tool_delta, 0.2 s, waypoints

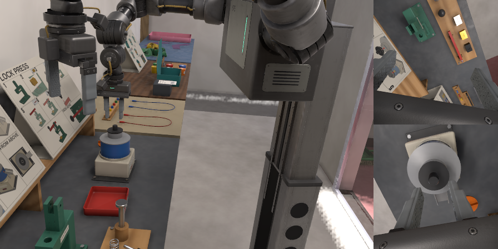R -228 459 1137, 0 100 0, -100 0 3, 38. L -201 217 603, 0 100 0, 74 0 -68, 110. Base. Camera 685, 3 39 92, 100 -7 0

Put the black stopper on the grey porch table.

R503499523 L500500500 B500500500
